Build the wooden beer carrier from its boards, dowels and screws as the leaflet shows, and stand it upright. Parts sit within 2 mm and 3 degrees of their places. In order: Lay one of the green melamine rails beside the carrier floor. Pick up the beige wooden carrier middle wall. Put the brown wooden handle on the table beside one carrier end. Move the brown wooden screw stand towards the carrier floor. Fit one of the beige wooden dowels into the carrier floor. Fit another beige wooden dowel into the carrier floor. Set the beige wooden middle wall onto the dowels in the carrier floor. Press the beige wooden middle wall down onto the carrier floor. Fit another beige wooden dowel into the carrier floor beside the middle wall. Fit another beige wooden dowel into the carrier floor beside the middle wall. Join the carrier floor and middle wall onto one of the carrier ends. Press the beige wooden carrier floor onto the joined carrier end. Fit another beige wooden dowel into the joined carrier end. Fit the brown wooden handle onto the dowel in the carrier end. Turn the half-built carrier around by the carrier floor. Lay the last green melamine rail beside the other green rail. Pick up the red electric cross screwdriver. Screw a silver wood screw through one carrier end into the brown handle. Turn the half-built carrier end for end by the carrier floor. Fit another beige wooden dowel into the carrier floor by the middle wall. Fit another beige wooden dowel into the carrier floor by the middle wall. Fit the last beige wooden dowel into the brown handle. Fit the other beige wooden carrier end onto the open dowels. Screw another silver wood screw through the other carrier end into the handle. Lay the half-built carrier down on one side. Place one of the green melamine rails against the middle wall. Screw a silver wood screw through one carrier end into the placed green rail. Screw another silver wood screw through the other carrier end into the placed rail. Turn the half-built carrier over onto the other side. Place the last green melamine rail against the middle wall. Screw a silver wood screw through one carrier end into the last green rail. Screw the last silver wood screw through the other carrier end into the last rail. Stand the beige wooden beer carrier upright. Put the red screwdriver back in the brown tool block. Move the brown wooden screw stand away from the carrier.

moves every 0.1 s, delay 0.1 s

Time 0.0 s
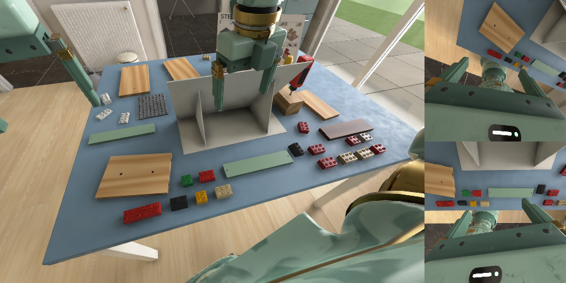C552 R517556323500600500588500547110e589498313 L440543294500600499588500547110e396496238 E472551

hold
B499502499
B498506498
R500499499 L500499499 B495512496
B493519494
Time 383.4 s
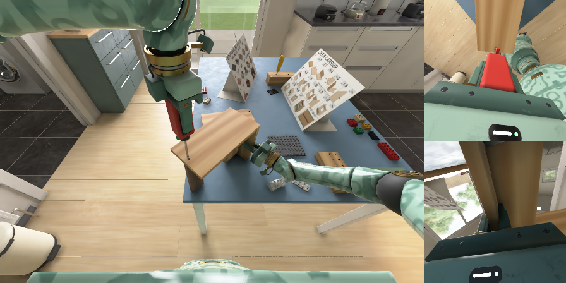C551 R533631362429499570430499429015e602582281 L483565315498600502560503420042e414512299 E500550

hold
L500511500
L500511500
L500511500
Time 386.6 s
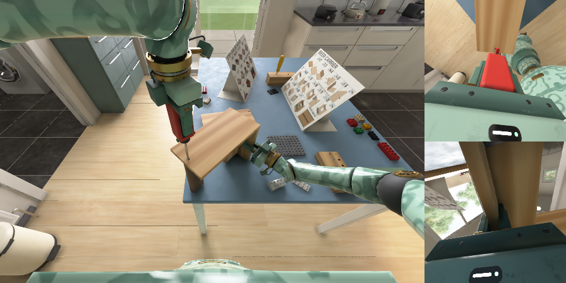C551 R533631362429499570430500429015e602582281 L483568315498600502561503420042e414514299 E500550

L500512500
hold
L500512500
hold
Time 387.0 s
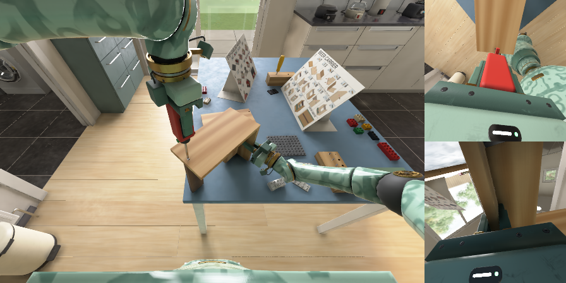C551 R533631362429499571429500429015e602582281 L483568315498600502561503421042e414514299 E500550

hold
L500512500
L500512500
hold
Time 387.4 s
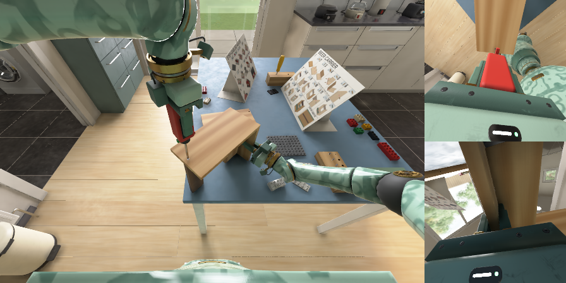C551 R533631362429499571429500429015e602582281 L483568315498600502561503421042e414514299 E500550

L500513501
hold
hold
L500513500
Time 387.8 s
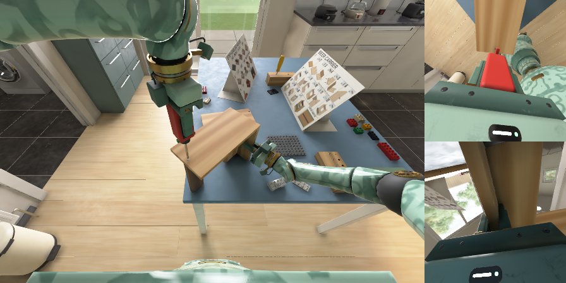C551 R533631362429499571429500429015e602582281 L483568315498600502561503421042e414514299 E500550

hold
hold
L500513501
hold
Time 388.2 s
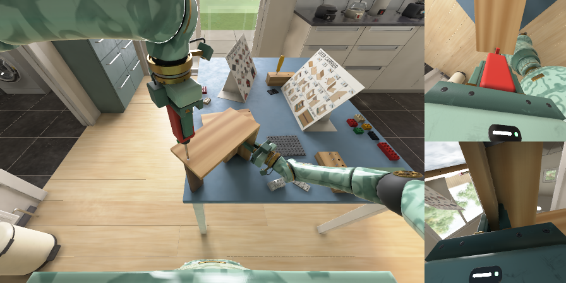C551 R533631362429499571429500429015e602582281 L483569315498600502561503421042e414514299 E500550

L500513500
L500513500
hold
hold
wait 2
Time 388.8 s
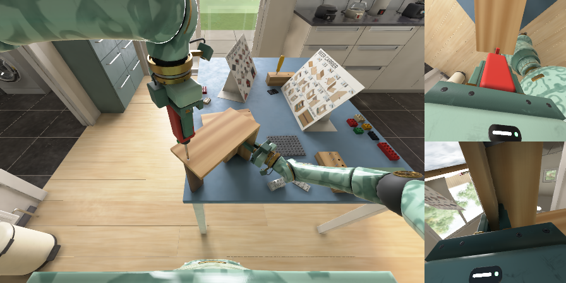C551 R533631362429499571429500429015e602582281 L483569315498600502561503421042e414514299 E500550

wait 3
L500501500
L499489500499502499500
L490478500499498499500
L479473499500492500500
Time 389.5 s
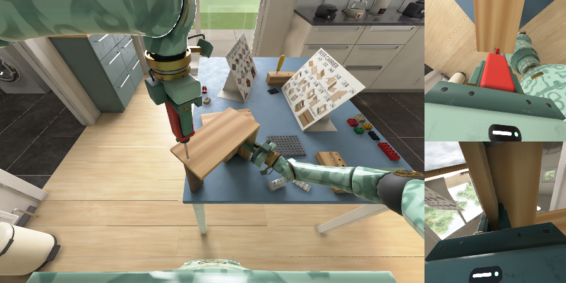C551 R533631362428498570430500428015e602581280 L482566314499600500560501420042e413513298 E500550

L465483499501487500500
L454496500500483500500
L448503501500481500500e458508477
L448504501500480500500
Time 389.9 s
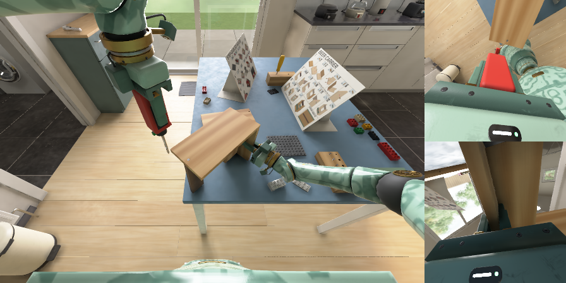C551 R533631362429498570430500429015e602582280 L464561315499600501577501436042e398510288 E500550

L449504501500480500500
L449504501500481501500
L449504500500481501500
R500497499 L452504500500482500500
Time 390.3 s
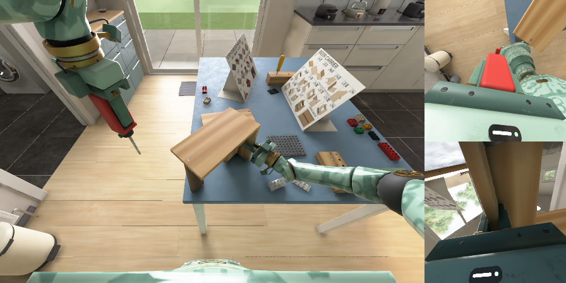C551 R533631362429499570430500429015e602581280 L445563316499600501590501457042e386513280 E500550

R500486499 L460502500500485500500
R500471499 L470501500500489501500
R501454499497500505500e522475498 L484500500500493501500
R501444498494501510500e524473496 L495499499
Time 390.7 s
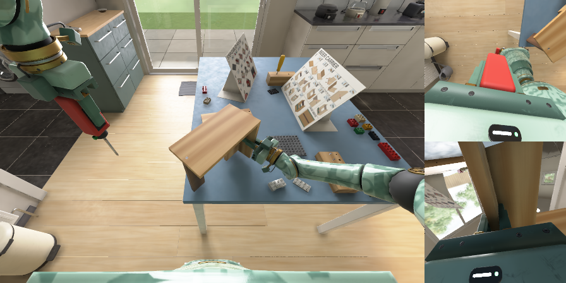C551 R533624362429501570430502429015e606578280 L430565316499600500597501475042e377517270 E500550

R501446496491502513500
R501458494489502515500
R500478493488502516500
R499497492487502517500
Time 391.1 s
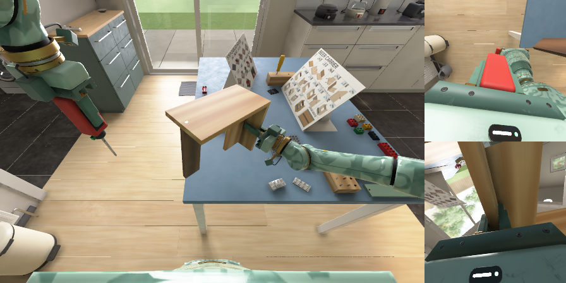C551 R534605360432500573429477434015e616569276 L430565316498600500597502477042e376518269 E500550

R498512491487503517500
R497517490487503517500
R496519489487503516500
R495517489487503516500
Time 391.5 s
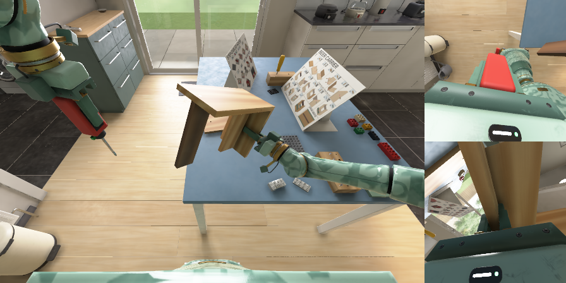C551 R533612357435500576434450444015e615574274 L430565316498600500597502477042e376518269 E500550

R493516488488503516500
R491515487488503517500
R490513487488503516500
R489512487489503516500
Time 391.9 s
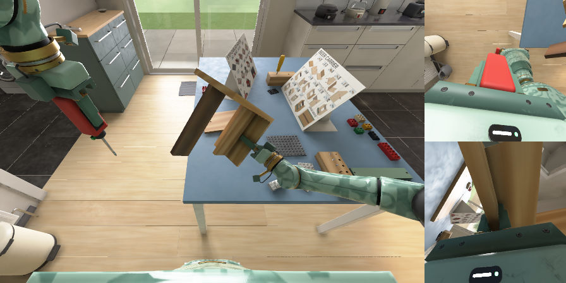C551 R530620352440500580446427459015e612581271 L430565316498600500597502477042e376518269 E500550

R488511486490503517500e491514496
R488510486490503517500
R486508486489502516500
R485506486489502516500
